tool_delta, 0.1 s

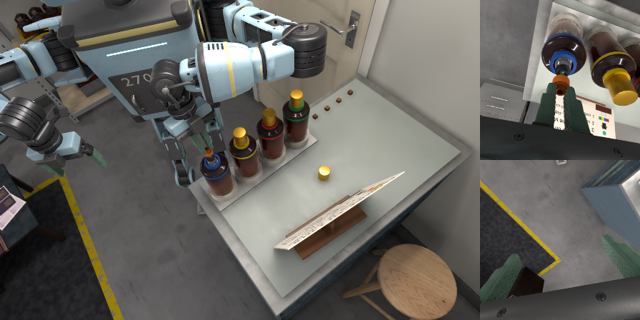R -515 624 388, 0 100 0, 99 0 13, 110. L -179 632 430, 19 96 -22, 76 0 65, 12. Base. Camera 910, -12 85 51, 99 14 0

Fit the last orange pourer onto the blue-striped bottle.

R500500500 L500501500500500500488 B500500500
